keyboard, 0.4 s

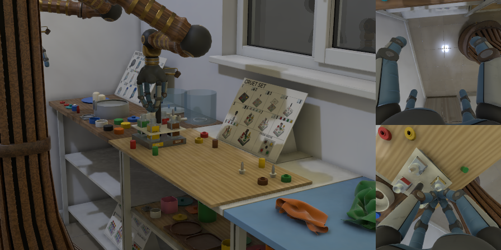R -146 518 2282, 0 100 0, -87 0 -49, 5, tips 0 -11 179, 13 1 179, 0 13 179, -12 0 179. L -772 389 2687, 0 100 0, 94 0 -33, 195, tips 0 110 179, 110 0 179, 0 -110 179, -110 0 179. Base. Camera 698, 0 25 97, 100 0 0

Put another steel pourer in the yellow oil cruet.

R> d1 f7 x5
